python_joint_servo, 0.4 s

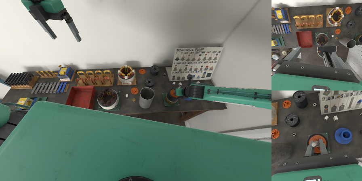R joints 84 57 -120 125 31 -52 -102, 511 -234 150, 49 14 -86, 27 -96 0, 20. L joints -16 121 30 114 122 -88 36, 460 385 525, 0 0 -100, 0 -100 0, 110. Torso joints 754. Base. Camera 121 12 749, 49 9 -86, 18 -98 0
right.servo_j([1.466, 0.990, -2.096, 2.180, 0.547, -0.913, -1.788])
right.gripper.move(0.020)
left.servo_j([-0.275, 2.115, 0.528, 1.983, 2.129, -1.534, 0.623])
left.gripper.move(0.110)
torso.move(0.754)
base.move(0.000, 0.000, 0.000)

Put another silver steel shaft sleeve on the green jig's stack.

right.servo_j([1.467, 0.990, -2.097, 2.179, 0.550, -0.914, -1.789])
right.gripper.move(0.035)
